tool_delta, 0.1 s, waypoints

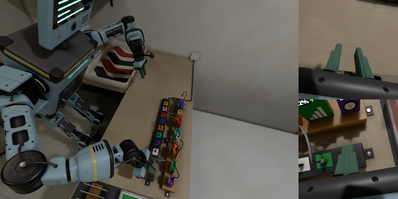R 82 720 192, 53 84 -13, -24 0 -97, 0. L 17 596 773, 29 95 -9, -33 1 -94, 26. Base. Camera 767, 7 73 68, 100 -9 0

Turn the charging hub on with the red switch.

R494500506500499500501 L500500500501501500500 B500500500
